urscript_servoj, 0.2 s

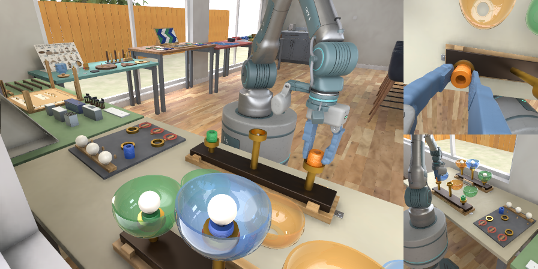R joints -68 21 113 0 46 -128, 210 448 153, 1 0 -100, 28 -96 0, 36. Torso joints 119. Base. Camera 737 805 484, -43 -79 -44, -88 47 1
servoj([-1.1909, 0.3587, 1.9698, -0.0063, 0.8055, -2.2281])
rq_move(152)
set_torso([0.119])
set_base([0.000, 0.000, 0.0000])

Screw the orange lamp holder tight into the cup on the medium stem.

servoj([-1.2015, 0.3504, 1.9846, -0.0021, 0.7949, -1.8364])
rq_move(178)
set_base([0.000, 0.000, -0.0003])
